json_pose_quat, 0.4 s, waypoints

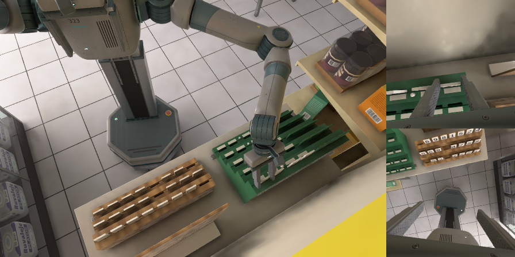R 359 53 643, 0 0 -100, 0 -100 0, 128. L 693 534 265, 41 15 -90, 35 -94 0, 51. Base. Camera 867 236 1150, -42 7 -90, 14 99 1
{"right": {"position": [0.359, 0.053, 0.643], "rotation": [0.001, 1.000, 0.000, -0.001], "gripper": 0.128}, "left": {"position": [0.693, 0.534, 0.265], "rotation": [0.038, -0.959, -0.175, -0.220], "gripper": 0.051}, "base": [0.000, 0.000, 0.000]}

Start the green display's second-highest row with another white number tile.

{"right": {"rotation": [0.000, 1.000, 0.000, -0.001]}, "left": {"position": [0.681, 0.518, 0.307]}}
